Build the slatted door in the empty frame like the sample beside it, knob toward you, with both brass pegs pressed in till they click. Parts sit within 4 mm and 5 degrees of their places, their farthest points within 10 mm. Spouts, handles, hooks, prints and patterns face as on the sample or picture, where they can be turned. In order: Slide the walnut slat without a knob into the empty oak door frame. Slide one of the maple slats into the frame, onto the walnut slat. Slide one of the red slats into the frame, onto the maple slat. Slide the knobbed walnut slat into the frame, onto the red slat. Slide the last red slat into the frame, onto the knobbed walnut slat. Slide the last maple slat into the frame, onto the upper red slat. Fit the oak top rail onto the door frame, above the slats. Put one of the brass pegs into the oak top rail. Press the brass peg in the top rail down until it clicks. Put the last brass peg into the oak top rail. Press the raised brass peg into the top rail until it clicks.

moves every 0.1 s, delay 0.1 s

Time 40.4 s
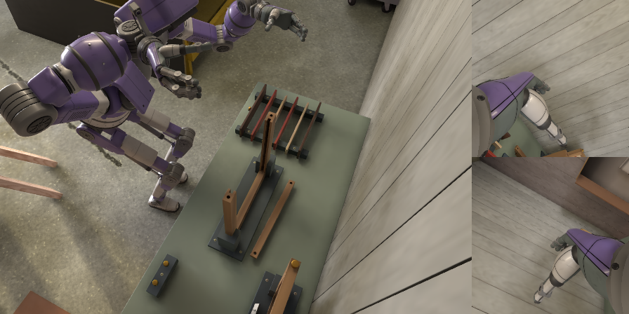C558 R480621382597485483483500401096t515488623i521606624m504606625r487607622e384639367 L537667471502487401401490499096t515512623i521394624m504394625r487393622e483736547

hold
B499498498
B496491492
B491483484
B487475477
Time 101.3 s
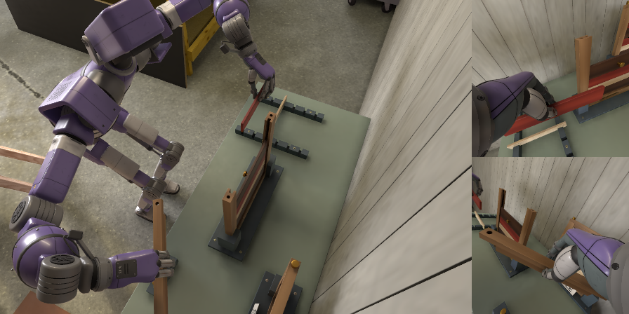C558 R453695300523594525596474508018t516529625i522562626m504562625r487564621e374695327 L516705436492594468410506542003t515462625i521444626m505444626r487443622e482669536

L486464460499500498500
L485464459e510482460
L485463458499501499500
L486465460499501499500e506485457
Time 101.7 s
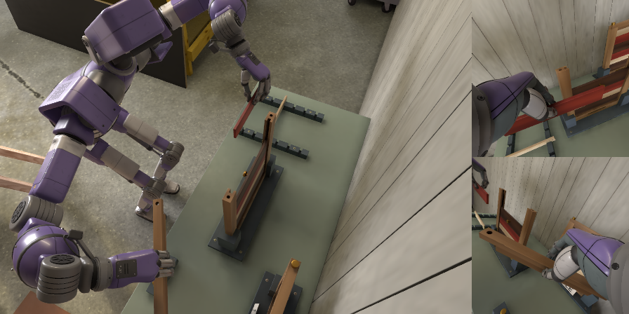C558 R453695300523594525596474508018t516529625i522562626m504562625r487564621e374695327 L510689419493594467410508542003t515462625i521444626m505444626r487443622e487660520

L486463461e503485456
L485464460499500499500e500485454
L487465459499500498500e498488452
L492469455e495489449
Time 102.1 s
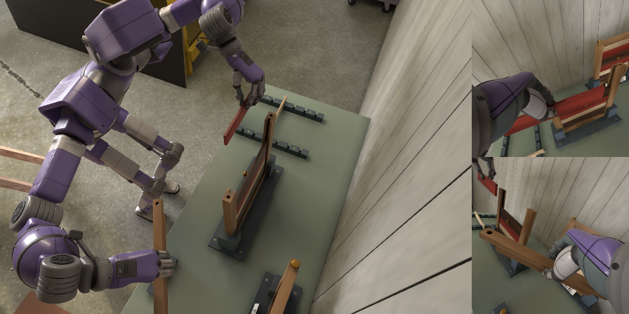C558 R453695300523594525596474508018t516529625i522562626m504562625r487564621e374695327 L504675403494594467410509543003t515462625i521444626m505444626r487443622e488654502

L498476452e491489447
L507486450
L514495451
L517504456
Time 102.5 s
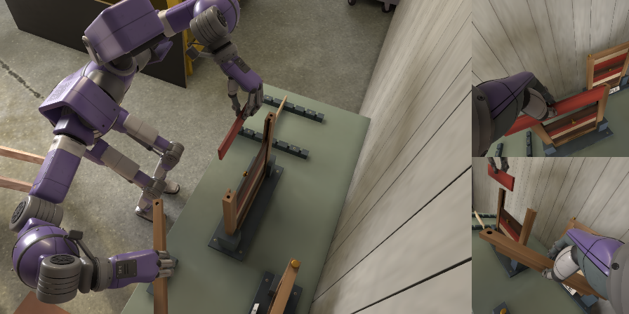C558 R453695300523594525596474508018t516529625i522562626m504562625r487564621e374695327 L503665383495594467410510543003t515462625i521444626m505444626r487443622e485650481

L515509464
L509513478
L504513491
L502509498
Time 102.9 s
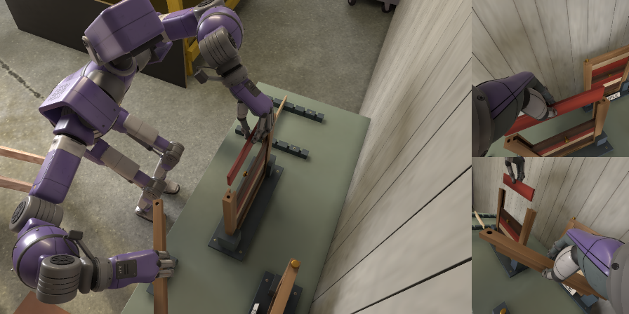C558 R453695300523594525596474508018t516529625i522562626m504562625r487564621e374695327 L508667368495594467410510543003t515462625i521444626m505444626r487443622e481653466

hold
L500500500
hold
L500500501
L500504501500499501500
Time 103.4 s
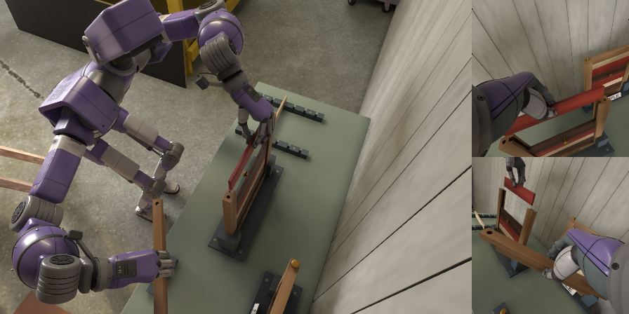C558 R453695300523594525596474508018t516529625i522562626m504562625r487564621e374695327 L508670368495594466410511543003t515462625i521444626m505444626r487443622e482654466

L500508501500499502500
L501508501500499502500
L501505501500499502500
L500504501
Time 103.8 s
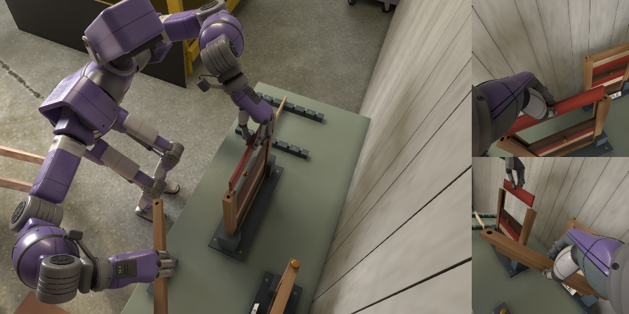C558 R453695300523594525596474508018t516529625i522562626m504562625r487564621e374695327 L508672368494594466410509542003t515462625i521444626m505444626r487443622e483655466

L499505501e501499503
L500506500
L500505500
L500504500
